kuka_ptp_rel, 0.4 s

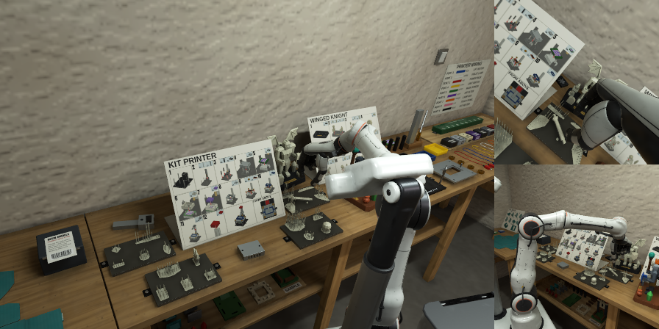R joints 17 3 95 19 65 -75, 635 -32 127, 7 8 -99, 89 45 10, 21, tips 21 37 177, 22 96 178, 9 62 106, -16 57 94, -31 56 85. Torso joints 246. Base. Camera -433 507 853, 83 -22 -51, -22 -97 6

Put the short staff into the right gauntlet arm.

PTP_REL {A1 -4.03, A2 -4.25, A3 6.66, A4 -5.16, A5 -14.29, A6 24.91}
